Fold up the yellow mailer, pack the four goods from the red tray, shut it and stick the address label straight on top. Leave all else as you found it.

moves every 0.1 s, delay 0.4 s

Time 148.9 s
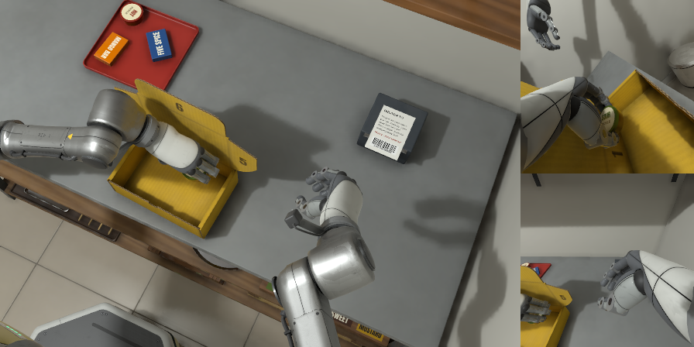C568 R519743340456582536563500578022t515532634i525570636m506570635r489570631e519681215 L463790369522596515413512548050t513485634i525420635m506418635r489425632e347768374

L499512500t498491499
L499507500t498491499
Lt498491499
Lt498490499
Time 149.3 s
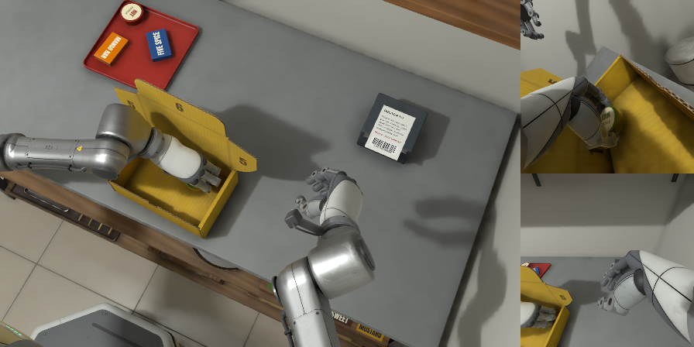C568 R519743340456582536563500578022t515532634i525570636m506570635r489570631e519681215 L462804369522596515413512548050t513485634i525420635m506418635r489425632e345774370

Lt498490499
Lt499493500i500503500m500503500
Lt500498500i500501500m500501500
Lt500501500i500499500m500499500
Lr500499500
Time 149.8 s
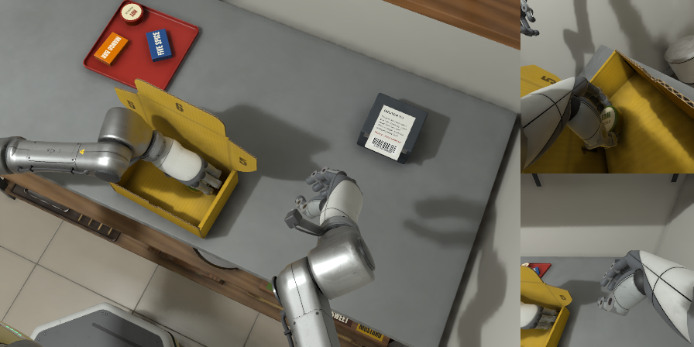C568 R519743340456582536563500578022t515532634i525570636m506570635r489570631e519681215 L462807369522596515413512548050t513485634i525420635m506418635r489425632e345775369

Lt500501500m500499500r500498500
Lt500501500i500499500m500499500
Lt500503500i500497500m500497500r500496500
Lt499507500i500491500m500493500r500492500
Lt499508500i500489500m500492500r500488500
Lt499507500i500493500r500487500
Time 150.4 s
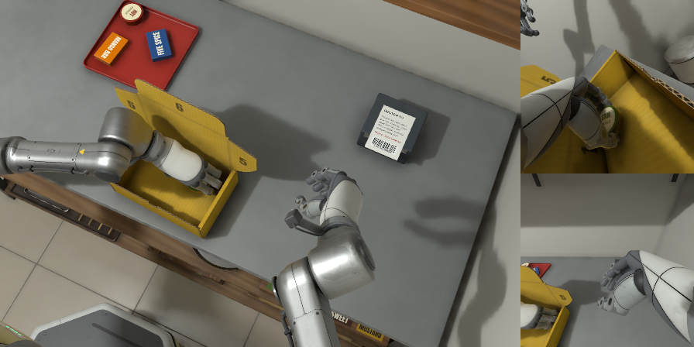C568 R519743340456582536563500578022t515532634i525570636m506570635r489570631e519681215 L463807369522596515413512548053t512487634i525418636m506416635r489424632e345775369

Lt499505500
hold
Lt500502499
Lt500500499
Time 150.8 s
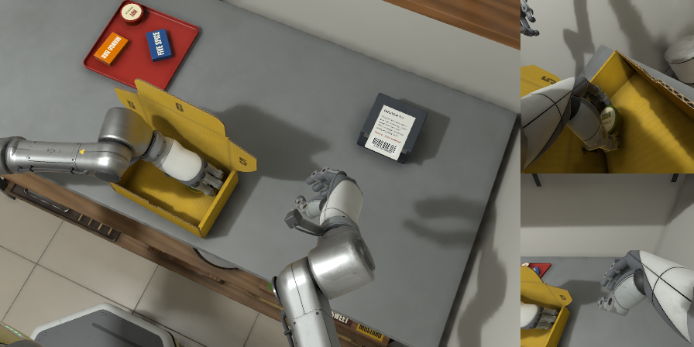C568 R519743340456582536563500578022t515532634i525570636m506570635r489570631e519681215 L463807369522596515413512548068t511493634i525408636m506409636r489414632e345775369

Lt500499499
Lt500498500
Lt500497501
L498497499t500499501i499498500m500498500r500498500
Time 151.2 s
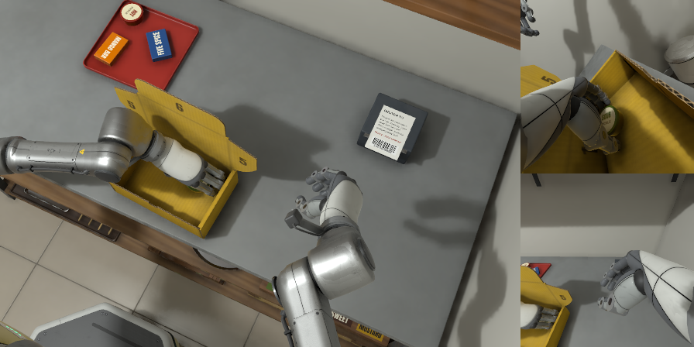C568 R519743340456582536563500578022t515532634i525570636m506570635r489570631e519681215 L463807369522596515413512548072t511496634i525408636m506407635r489407632e345775369

L498487499
L499474500t500499500i500499500
L499461500
L497451500t500498500
L487453503500500501500
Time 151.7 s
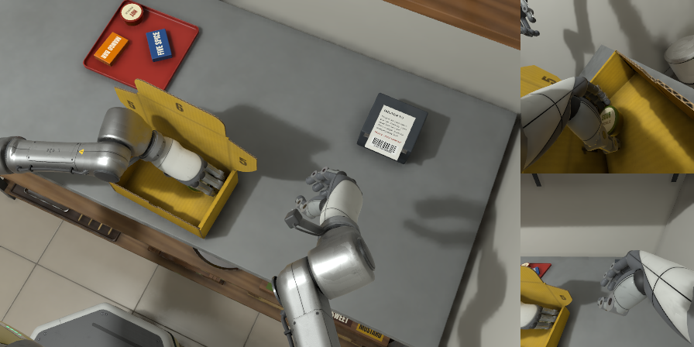C568 R519743340456582536563500578022t515532634i525570636m506570635r489570631e519681215 L462806369522596515413512548071t511494634i525407636m506407635r489406632e345775369

L475461507499500502500
L461477511498500503500e475490512
L451490513498500504500
L447496515497500505500
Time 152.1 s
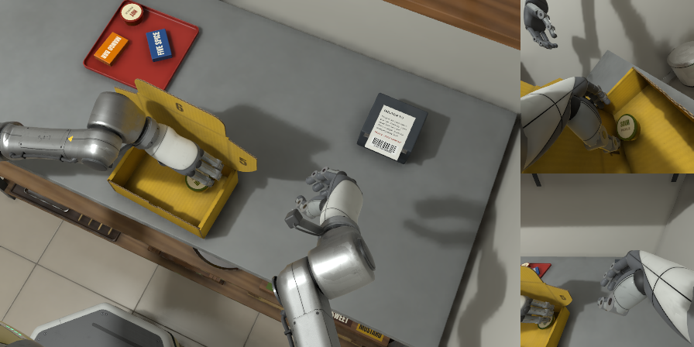C568 R519743340455582536563500578022t515532634i525570636m506570635r489570631e519681215 L462788369522596515413512548071t511493634i525406636m506406635r489405632e346769374

L446496515497501505500
L446497515498501505500
L447497515498500505500
L447497515497500505500
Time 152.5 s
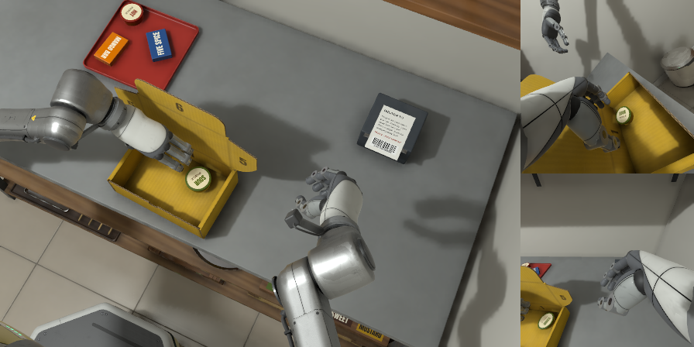C568 R519743340455582536563500578022t515532634i525570636m506570635r489570631e519681215 L444780374518597513413510548070t512492634i525406636m506406635r489405632e335764380

L447497516497500505500e458490498
L447498518498499505500
L450498521498497504500
L461500529498492503500
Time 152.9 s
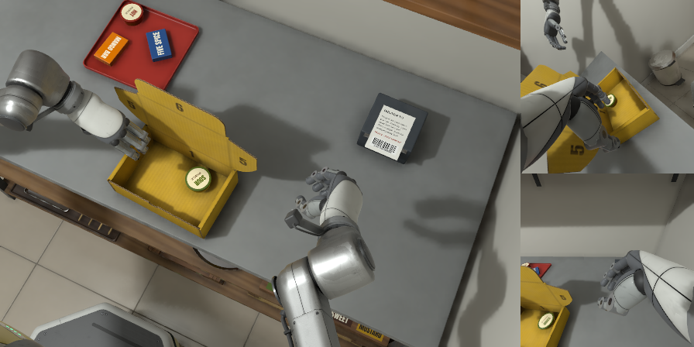C568 R519743340455582536563500578022t515532634i525570636m506570635r489570631e519681215 L421778380512599510413506548070t512492634i525406636m506406635r489405632e316760382

L475502537498487502500
L491503539499484501500
L503504538500482500500
L509504537500482499500
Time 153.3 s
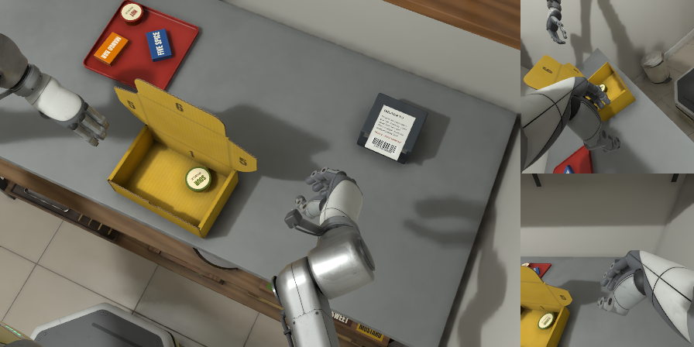C568 R519743340456582536563500578022t515532634i525570636m506570635r489570631e519681215 L400777389506600508411502545070t512492634i525406636m506406635r489405632e297755380

L510505536501482498500
L509504536502482498500
L509504536501482498500
L510504537501482498500
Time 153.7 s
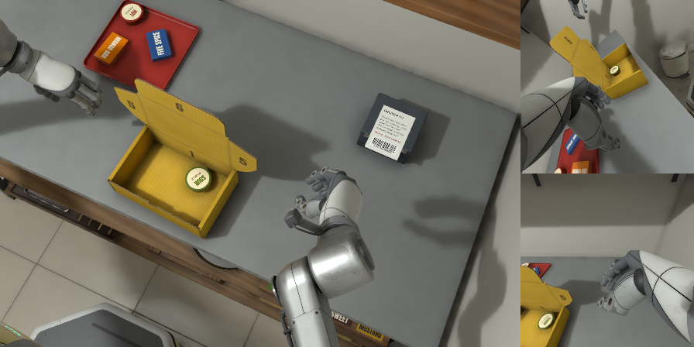C568 R519743340456582536563500578022t515532634i525570636m506570635r489570631e519681215 L397779405504600506402502522070t512492634i525406636m506406635r489405632e293753379

L510505537502482498500
L510504536502481498500
L510504536501481498500
L509504536501482498500
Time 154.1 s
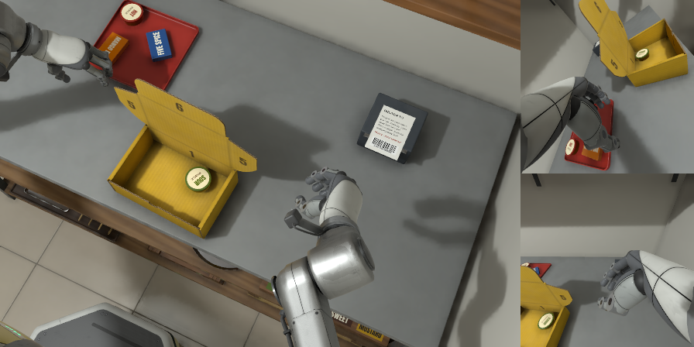C568 R519743340456582536563500578022t515532634i525570636m506570635r489570631e519681215 L401781422504600507400505495070t512492634i525406636m506406635r489405632e298755380

L509504536502482499500
L510504536502482499500
L510504536502482498500
L510504536502482498500
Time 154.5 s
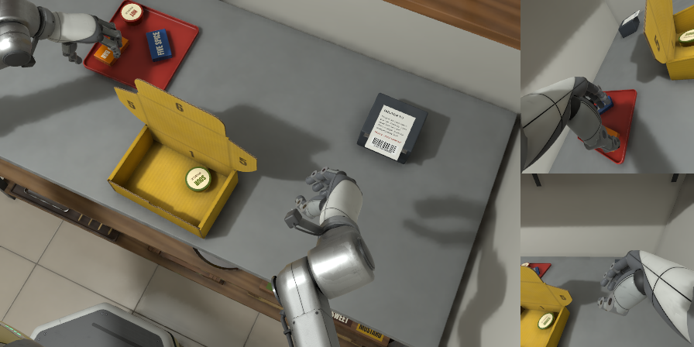C568 R519743340456582536563500578022t515532634i525570636m506570635r489570631e519681215 L406783438504600509405507468070t512492634i525406636m506406635r489405632e306757382

L510504536501482498500
L510503536502482498500
L510504536502482499500
L510504536502482499500
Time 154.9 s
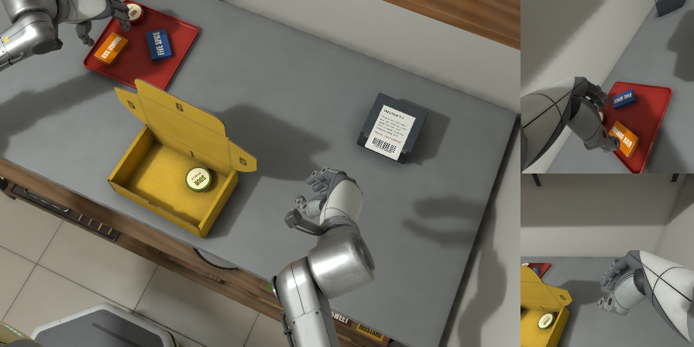C568 R519743340456582536563500578022t515532634i525570636m506570635r489570631e519681215 L410785454504599510417509444070t512492634i525406636m506406635r489405632e317758383

L510503535502483499500
L508502528502485499500
L506501520502489499500
L502501510
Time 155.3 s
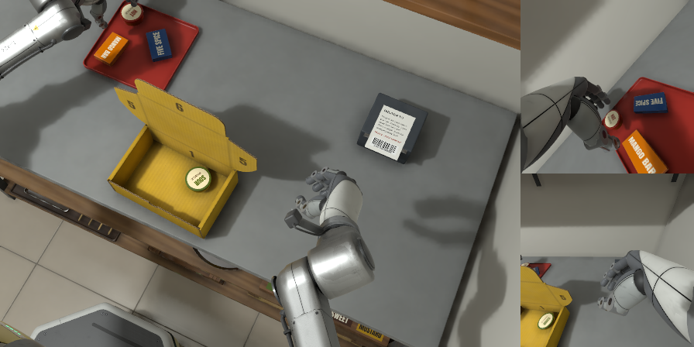C568 R519743340456582536563500578022t515532634i525570636m506570635r489570631e519681215 L414787471503599511435510424070t512492634i525406636m506406635r489405632e332755385

L500499502501498500500
hold
hold
L500509500
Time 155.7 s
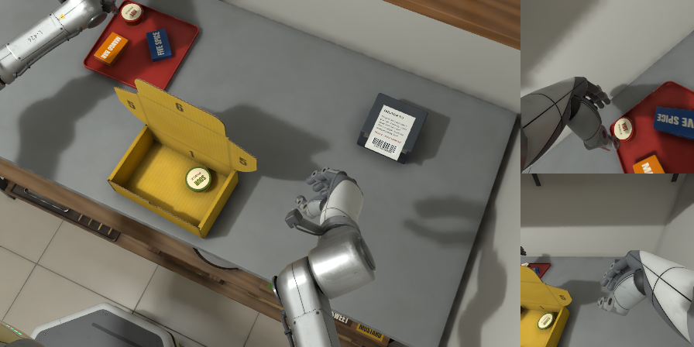C568 R519743340456582536563500578022t515532634i525570636m506570635r489570631e519681215 L417788482502599513451512414070t512492634i525406636m506406635r489405632e346750386

L500518500501500500500
L499524500
L498525500
L499522499
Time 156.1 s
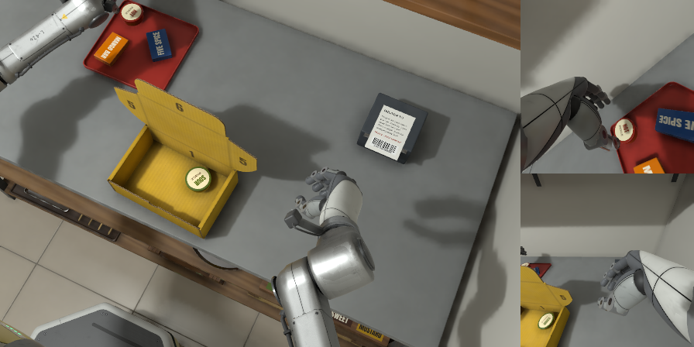C568 R519743340456582536563500578022t515532634i525570636m506570635r489570631e519681215 L417789482501599513452512413070t512492634i525406636m506406635r489405632e348749386

L499517499
L498515498
L498513498
L499508499
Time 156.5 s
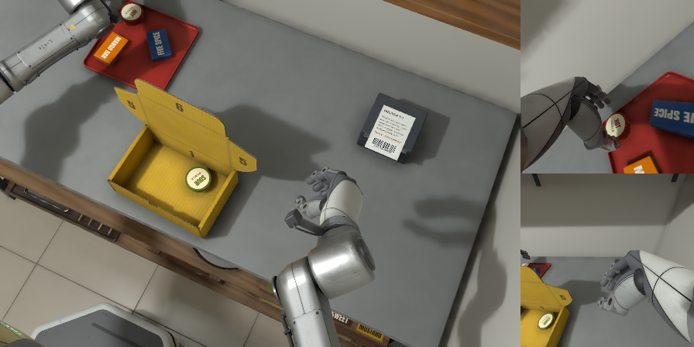C568 R519743340456582536563500578022t515532634i525570636m506570635r489570631e519681215 L417799483501599513452512413070t512492634i525406636m506406635r489405632e350752384

hold
hold
Lt500499500i500501500m500502500r500501500
Lt501496500i500504500m500505500r500505500
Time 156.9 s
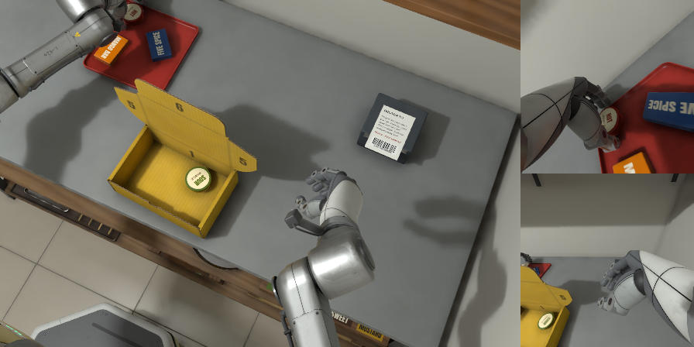C568 R519743340456582536563500578022t515532634i525570636m506570635r489570631e519681215 L417806483501599514452512413070t512492634i525406636m506406635r489405632e352754382

hold
Lt501496500i500504500m500505500r500505500
Lt501496500i500504500m500505500r500505500
Lt501496500i500505500m500505500r500505500
Lt501496500i500505500m501500500r500505500
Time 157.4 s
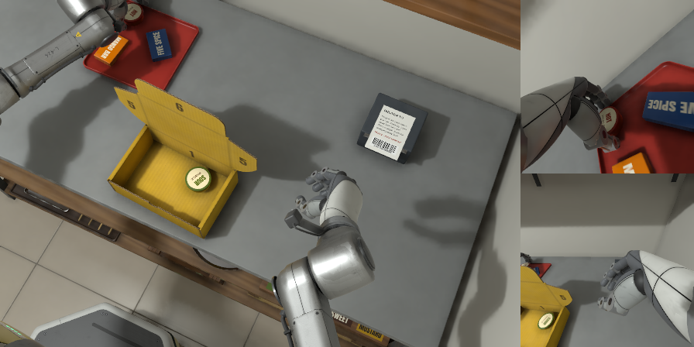C568 R519743340456582536563500578022t515532634i525570636m506570635r489570631e519681215 L417806483501599514452512413066t512491634i525409636m506409635r489408632e353753382

Lt501496500i500505500r500505500
L498499498t501496500i500501500r500505500
Lt501496500r500506500
Lt501496500r500506500
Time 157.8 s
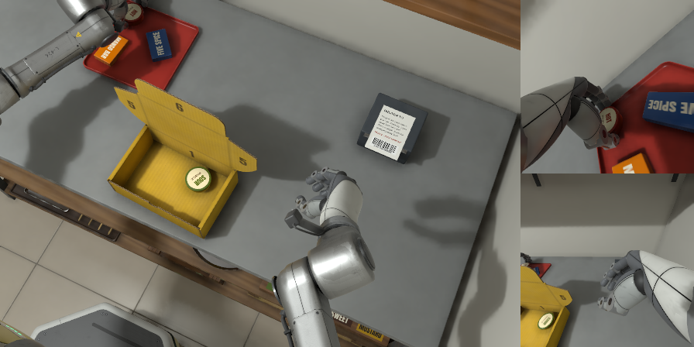C568 R519743340456582536563500578022t515532634i525570636m506570635r489570631e519681215 L417806483501599514452513413057t512487634i525414636m506413636r489414632e353754382

Lt500498500i500503500m499501500r500499500
Lt500494499i499506499m499503499
Lt500492499
Lt500492499i499507499m500504499r500501499
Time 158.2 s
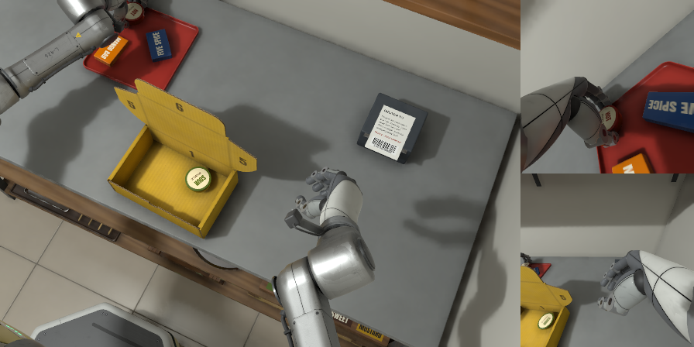C568 R519743340456582536563500578022t515532634i525570636m506570635r489570631e519681215 L417806483501599514452513413054t513483634i525414636m507412636r489421632e353754382

Lt500492499
Lt500492499
Lt500492499
Lt500493499m500503500
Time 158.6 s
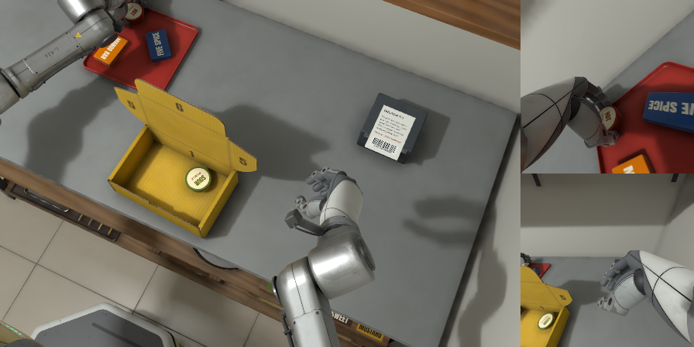C568 R519743340456582536563500578022t515532634i525570636m506570635r489570631e519681215 L417806483501599514452513413051t513482634i525416635m506413635r489420631e353754382

Lt500493499
Lt499493499
Lt499493499
L498498498t499493499
Lt499493499
Lt499492499
Lt499492499
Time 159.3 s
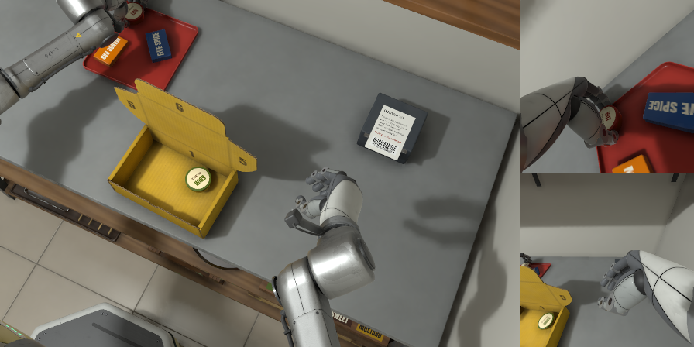C568 R519743340456582536563500578022t515532634i525570636m506570635r489570631e519681215 L417806483501599514452513413051t513482634i525416635m506413635r489420631e353754382

Lt499492499
L498492498t499492499
L498480499t499492499
L497467496500502500500t499492499
L496456489500504500500t499492499
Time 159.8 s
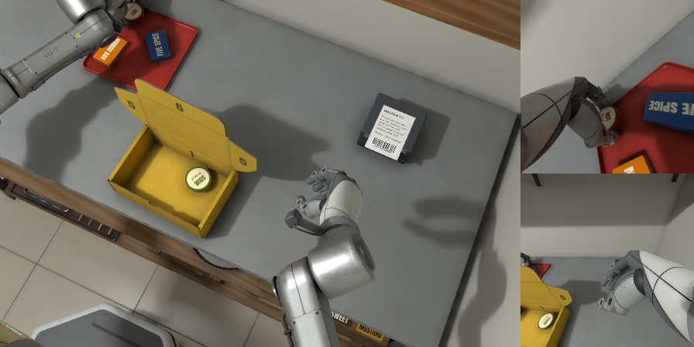C568 R519743340456582536563500578022t515532634i525570636m506570635r489570631e519681215 L417806483501599514452513413051t513482634i525416635m506414635r489420631e352754382

L493460478500508500500t498492499e470500507
L489474464499514501500t498492499
L486488456499517502500t498492499
L486493454498518502500t498492499
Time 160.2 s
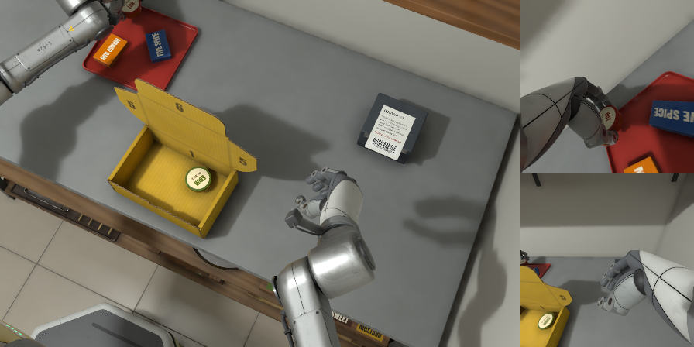C568 R519743340455582536563500578022t515532634i525570636m506570635r489570631e519681215 L417796481501599514450513414051t513482634i525416635m506414635r489421631e349753383

L487494454498519502500t498492499
L487494453498519502500t498492499
L487494453498519502500t498492499
L486494453498519501500t498492499
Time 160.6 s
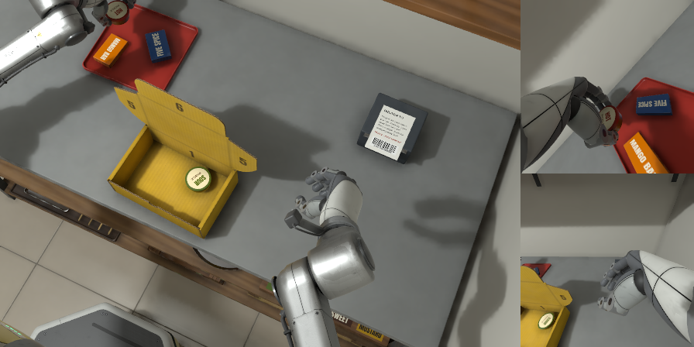C568 R519743340455582536563500578022t515532634i525570636m506570635r489570631e519681215 L413786466502599514434512426051t513482634i525416635m506414635r489421631e332757384

L486494453498519501500t498492499i500505499
L486493453498519502500t498492499
L487493454498518502500t498492499i500505500
L487494454498519502500t497492499
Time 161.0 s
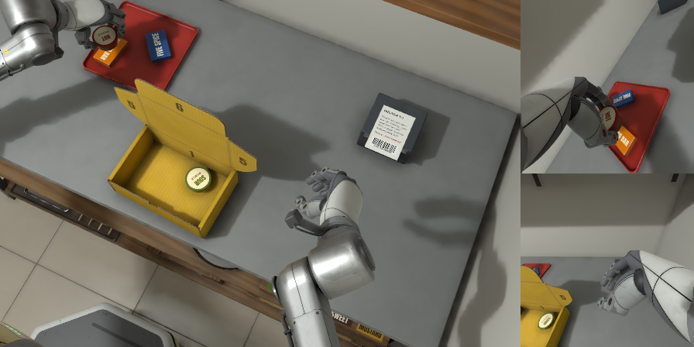C568 R519743340455582536563500578022t515532634i525570636m506570635r489570631e519681215 L408784446503599513416509447051t513482634i525416635m506414635r489421631e316761381

L487494454498519502500t497492499
L486494453498519502500t497492499
L486494453498519502500t497492499
L487494453498518502500t497492499
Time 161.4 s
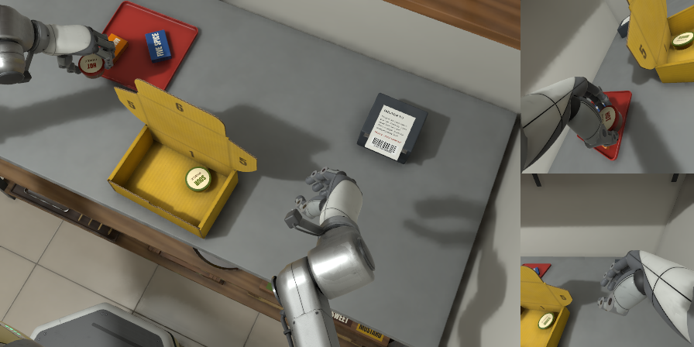C568 R519743340455582536563500578022t515532634i525570636m506570635r489570631e519681215 L403781426503599511404507472051t513482634i525416635m506414635r489421631e304761378

L492494453498518502500t497492499
L499495451498519501500t497492499
L512498453498517500500t497492499
L529501459497513499500t497492499
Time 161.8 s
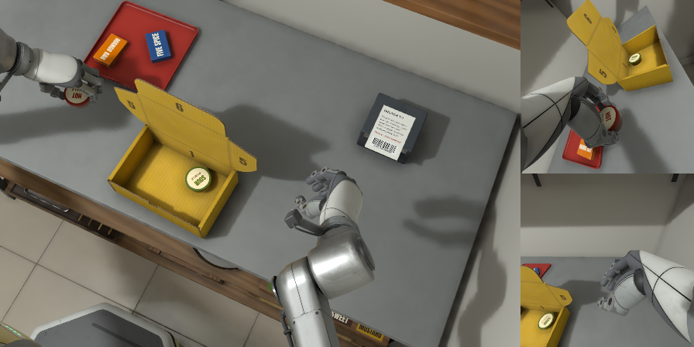C568 R519743340455582536563500578022t515532634i525570636m506570635r489570631e519681215 L398779406503600509400503499051t513482634i525416636m506414635r489421631e294759376

L541503465497510499500t497492499
L545505470498508498500t497492499
L547505473498507497500t497492499
L547504473498506497500t497492499
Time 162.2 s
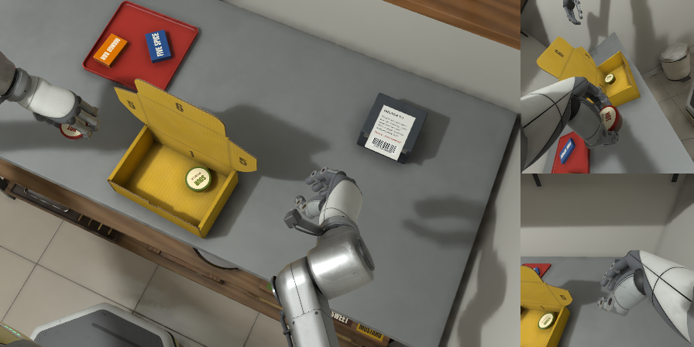C568 R519743340456582536563500578022t515532634i525570636m506570635r489570631e519681215 L400778386504600507403502524051t513482634i525416636m506414635r489421631e293758376

L547504473499506497500t497492499
L546505474499506496500t497492499e547512495
L547505474498505496500t497492499
L547504474498505496500t497492499
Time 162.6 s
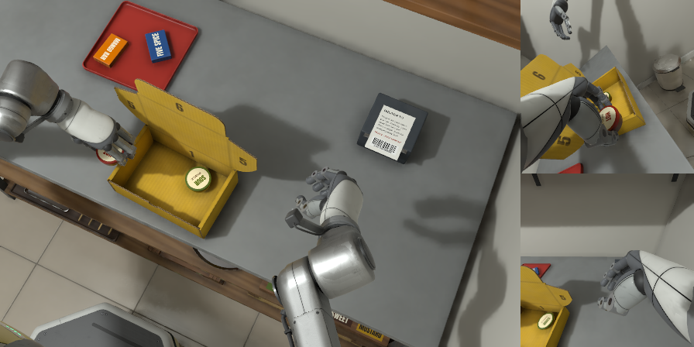C568 R519743340456582536563500578022t515532634i525570636m506570635r489570631e519681215 L421780374507600503407505536051t513482634i525416636m506414635r489421631e311762379

L542504477499505497500t497492499
L533503482499504497500t497492499
L520501489500503498500t497492499
L507500495t496492499
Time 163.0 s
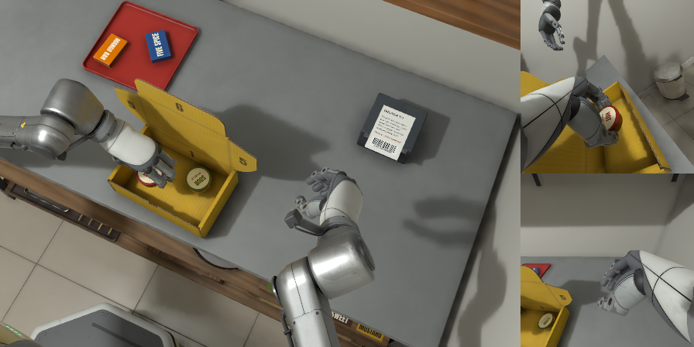C568 R519743340456582536563500578022t515532634i525570636m506570635r489570631e519681215 L442782362511599500410510543051t513482634i525416636m506414635r489421631e332767378

Lt496492499
L498499500t496492499
Lt496492499
Lt496492499
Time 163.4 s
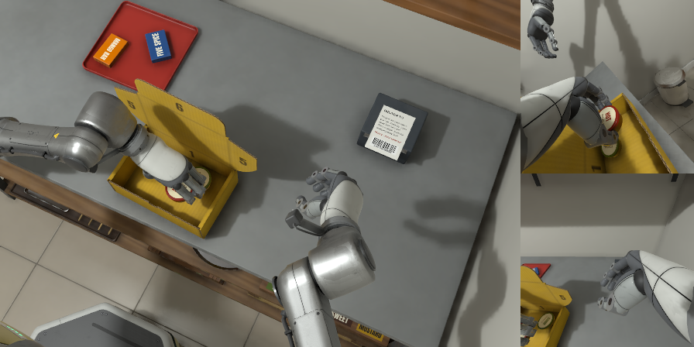C568 R519743340456582536563500578022t515532634i525570636m506570635r489570631e519681215 L455784356513599499413512549051t513482634i525416636m506414635r489421631e346767376

Lt496492499
L499499501t496492499m501502500
Lt496492499
L499499500t496492498
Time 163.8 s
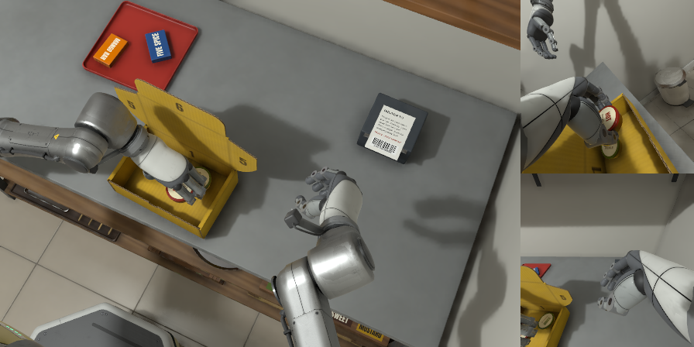C568 R519743340456582536563500578022t515532634i525570636m506570635r489570631e519681215 L455784356513599499413512548051t513482634i525416636m506414635r489421631e346767376

Lt496492498
Lt496492499
L498501499t496492499
L498509499t496492499
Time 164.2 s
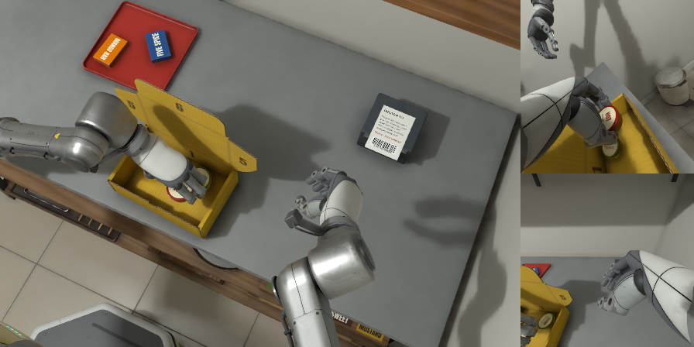C568 R519743340456582536563500578022t515532634i525570636m506570635r489570631e519681215 L455784356514599499413512548051t513482634i525416636m507414636r489421631e346767376

L498519500t496492499
L499528500t496492499
L499534499t496492499
L499533499t496492499
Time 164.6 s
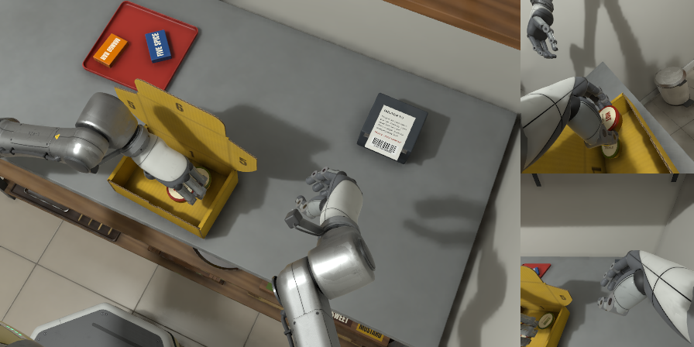C568 R519743340456582536563500578022t515532634i525570636m506570635r489570631e519681215 L455785356514599499413512548051t513482634i525416636m507414636r489421631e346767376

L498527499t496492499
L498519500t496492499m499503499
L498513500t496492499
L499506499t496492499
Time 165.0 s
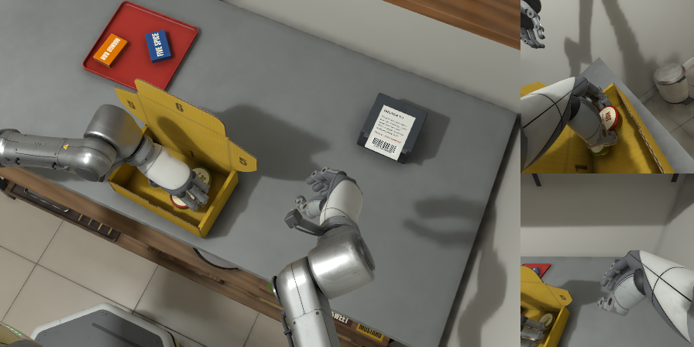C568 R519743340456582536563500578022t515532634i525570636m506570635r489570631e519681215 L456798356513599498413512548051t513482634i525416636m507414636r489421631e344772372

L499501499t496492499
Lt496492499m500502500
Lt496492499
Lt497494499i500503499
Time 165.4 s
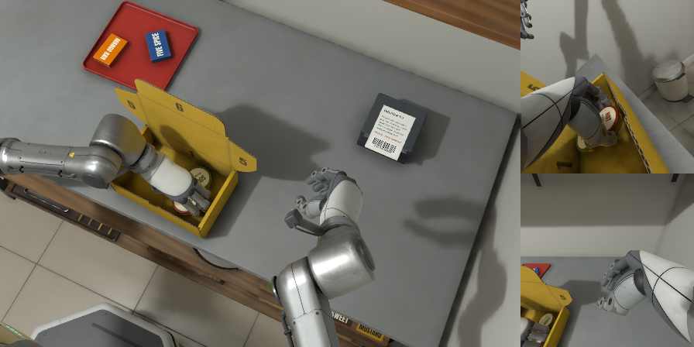C568 R519743340456582536563500578022t515532634i525570636m506570635r489570631e519681215 L455806356513599499413512548051t513482634i525417636m506414635r489421631e342776370

Lt499498500i500501500m500501500
Lt500501500i500499500m500500499
Lm500499500r500499500
Lt500501500i500499500m500499500r500498500
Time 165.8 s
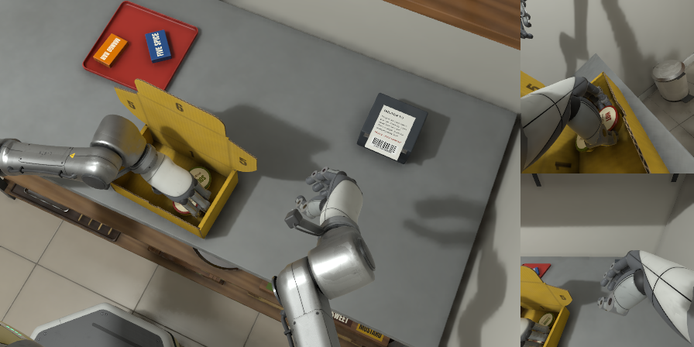C568 R519743340456582536563500578022t515532634i525570636m506570635r489570631e519681215 L455806356514599499413512548051t513482634i525417636m506414636r489421631e342776369

Lt500501500i500499500m500499500
Lt500503500i500497500m500497500r500496500
Lt499507500i500493500m500494500r500491500
Li500493500r500489500
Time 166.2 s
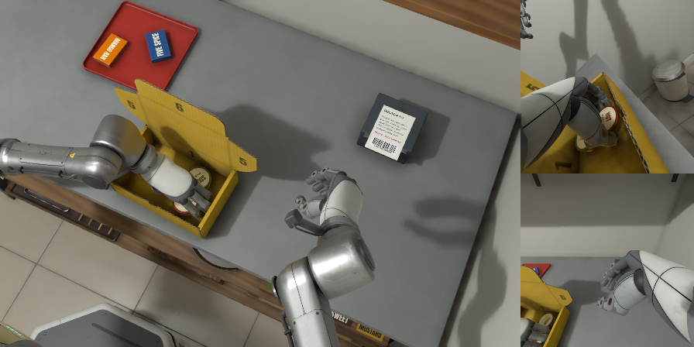C568 R519743340456582536563500578022t515532634i525570636m506570635r489570631e519681215 L455806356514599499413512548054t513484634i525415636m506413635r489420631e342776369

Lm500497500
Lt500501500
hold
hold
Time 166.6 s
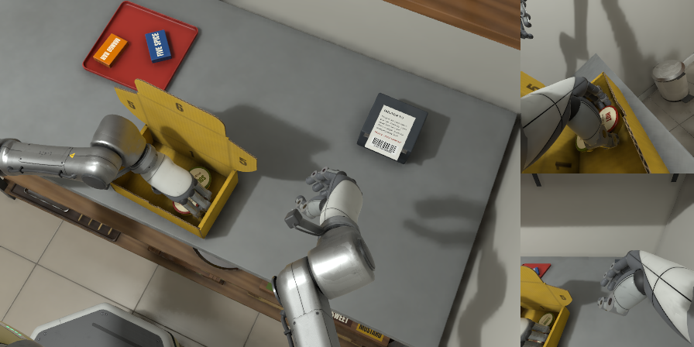C568 R519743340456582536563500578022t515532634i525570636m506570635r489570631e519681215 L455806356514599499413512548063t512489634i525410636m507408635r489413631e342776369

Li499500500
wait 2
L499487499t500497500i500503500m500503500r500502501
L499474499i500501500m500501500
L499460500t500492500i500503500m500502500r500502500e508487509
L497452501500499500500t500499500i500501500m500502500e508483512
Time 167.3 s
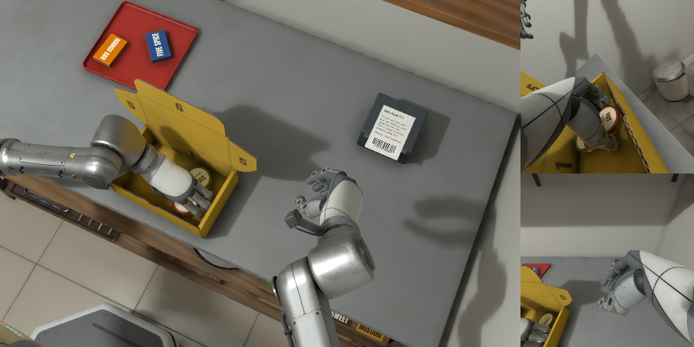C568 R519743340456582536563500578022t515532634i525570636m506570635r489570631e519681215 L455806356514599499413512548067t512491634i525407636m507407635r489407631e342776369

L488453505500498500500t500497500i500502500
L477462511500496501500t500502500
L464476518500493502500t500502500
L455490522500491502500
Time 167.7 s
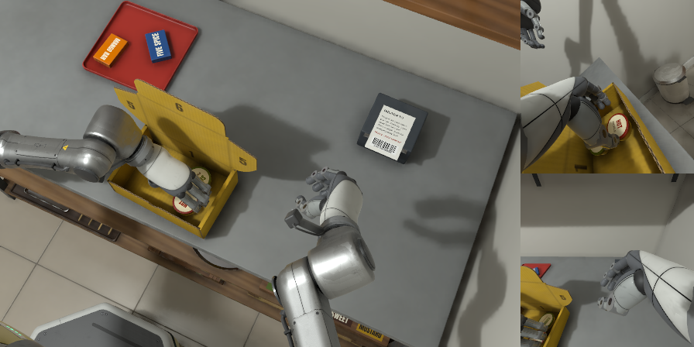C568 R519743340456582536563500578022t515532634i525570636m506570635r489570631e519681215 L455793356514599499413513548060t513486634i525410636m507409635r489410631e344773372

L451496523501491503500
L450497524501491503500
L451497524501490503500e455498499
L451498524501490503500
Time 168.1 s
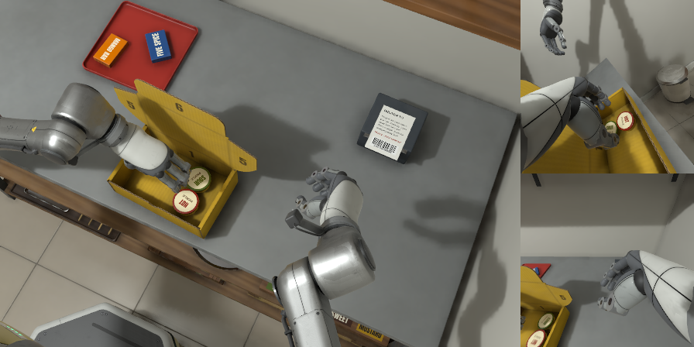C568 R519743340455582536563500578022t515532634i525570636m506570635r489570631e519681215 L444780362512599500409511541060t512487634i525411636m506410635r489410631e338766378

L451498525501490503500
L451498525501491503500
L451497526501491503500
L454497527501490503500
